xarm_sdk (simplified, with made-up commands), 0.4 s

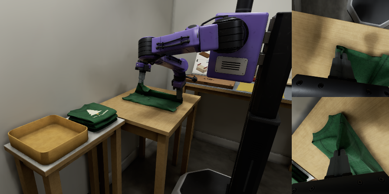R 594 -94 831, 1 22 -97, -47 -86 -20, 3. L 324 -119 771, 0 -25 -97, 0 97 -25, 4. Base. Camera -11 920 1149, 46 -82 -34, -87 -50 4
right.set_servo_cartesian([594.3, -94.1, 831.3, -168.3, 5.5, -27.2])
right.set_gripper_position(25)
left.set_servo_cartesian([323.6, -118.8, 771.0, -165.7, -0.2, -179.9])
left.set_gripper_position(33)
base.move(0.0, 0.0, 0.0)

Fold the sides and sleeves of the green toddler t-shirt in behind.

right.set_servo_cartesian([596.7, -58.7, 814.0, -173.6, 4.2, -37.1])
right.set_gripper_position(43)
left.set_servo_cartesian([323.4, -107.4, 764.3, -160.7, -0.1, -180.1])
left.set_gripper_position(47)
